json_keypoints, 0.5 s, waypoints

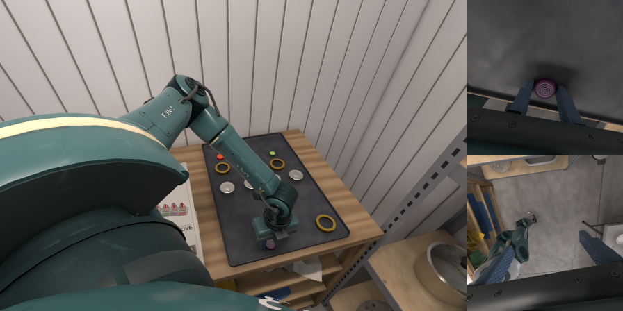R 113 -427 437, 0 0 -100, -34 -94 0, 110. L 363 230 18, 0 1 -100, 91 -40 0, 40. Base. Head 50 42. Camera 83 64 633, 48 57 -67, 77 -64 0
{"right": {"points": [112.9, -427.0, 557.2, 134.5, -365.8, 437.2, 90.9, -488.3, 437.2]}, "left": {"points": [362.8, 229.6, 137.9, 389.9, 218.4, 17.7, 335.4, 242.5, 18.0]}, "base": [0.0, 0.0, 0.000], "head": [0.872, 0.731]}

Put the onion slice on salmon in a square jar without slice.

{"right": {"points": [112.9, -426.9, 557.0, 134.5, -365.7, 436.9, 90.8, -488.2, 437.0]}, "left": {"points": [362.7, 229.6, 150.9, 385.8, 220.1, 30.8, 339.4, 240.8, 31.0]}, "base": [0.2, -0.1, 0.000], "head": [0.870, 0.731]}
